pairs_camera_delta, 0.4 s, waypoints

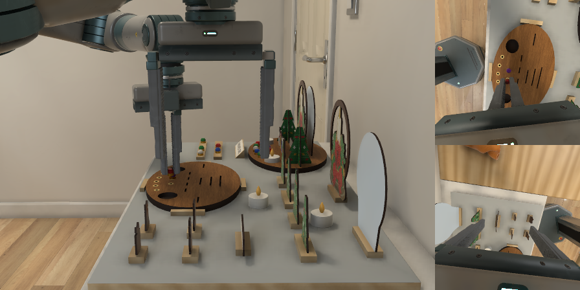R -7 4 665, 1 97 24, -100 0 3, 128. L -94 44 984, 1 97 25, 97 -7 23, 13. Camera 343, -2 -97 -24

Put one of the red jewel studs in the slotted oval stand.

R: position x=+0 y=+0 z=+0 | L: position x=+0 y=+3 z=+0 rotation rx=-0.1 ry=+0.1 rz=-0.2 grip=-12
